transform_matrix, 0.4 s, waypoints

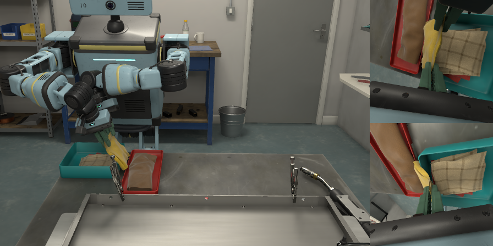R 463 23 114, -27 30 -91, 4 -95 -32, 4. L 375 21 116, 27 33 -90, 2 -94 -34, 4. Base. Camera 1651 335 659, -93 -3 -36, -3 100 1
right matrix: 0.961 0.038 -0.274 0.463 0.123 -0.946 0.300 0.023 -0.248 -0.322 -0.914 0.114; gripper: 0.004
left matrix: 0.962 0.020 0.274 0.375 -0.075 -0.940 0.333 0.021 0.264 -0.341 -0.902 0.116; gripper: 0.004
base: 0.000 0.000 0.000

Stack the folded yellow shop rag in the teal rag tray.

right matrix: 0.959 0.035 -0.280 0.463 0.152 -0.899 0.411 -0.023 -0.237 -0.437 -0.868 0.090; gripper: 0.001
left matrix: 0.961 0.023 0.276 0.375 -0.104 -0.893 0.438 -0.025 0.257 -0.450 -0.856 0.091; gripper: 0.000
